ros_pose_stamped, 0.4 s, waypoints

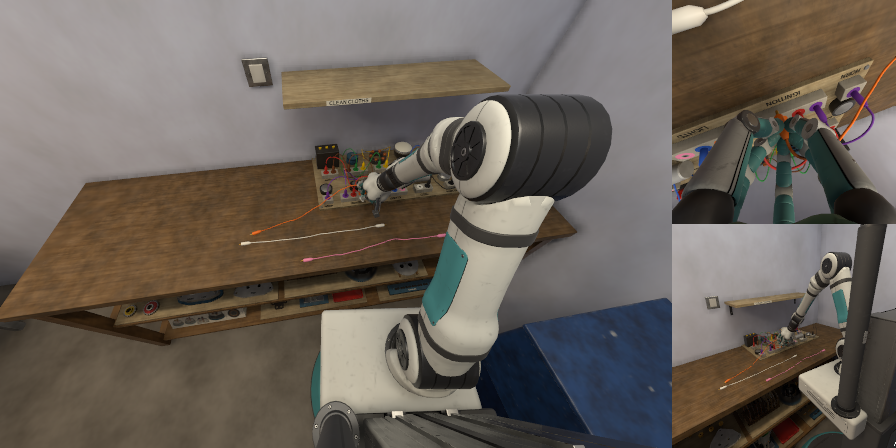R 610 51 84, 48 26 -84, 73 41 54, 7, tips 0 -13 144, 12 -3 148, 7 9 145, -6 8 146, -10 -4 149. Base. Camera 14 185 723, 58 -2 -81, -3 -100 0
pose: {position: {x: 0.6103, y: 0.0508, z: 0.0838}, orientation: {x: 0.487, y: 0.826, z: 0.242, w: 0.148}}
gripper: {position: 0.0071}
thumb: {thumb_x: 0.0000, thumb_y: -0.0135, thumb_z: 0.1443}
index: {index_x: 0.0117, index_y: -0.0027, index_z: 0.1483}
middle: {middle_x: 0.0066, middle_y: 0.0090, middle_z: 0.1447}
ring: {ring_x: -0.0060, ring_y: 0.0080, ring_z: 0.1456}
little: {little_x: -0.0100, little_y: -0.0038, little_z: 0.1487}
base: {forward: 0.0000, left: 0.0000, turn_left: 0.000}

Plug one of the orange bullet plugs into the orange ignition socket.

pose: {position: {x: 0.6277, y: 0.0532, z: 0.0782}, orientation: {x: 0.489, y: 0.826, z: 0.241, w: 0.141}}
gripper: {position: 0.0000}
thumb: {thumb_x: 0.0000, thumb_y: -0.0064, thumb_z: 0.1401}
index: {index_x: -0.0109, index_y: 0.0033, index_z: 0.1337}
middle: {middle_x: -0.0020, middle_y: -0.0026, middle_z: 0.1362}
ring: {ring_x: 0.0036, ring_y: -0.0050, ring_z: 0.1355}
little: {little_x: 0.0120, little_y: 0.0042, little_z: 0.1344}
base: {forward: -0.0001, left: 0.0000, turn_left: 0.000}
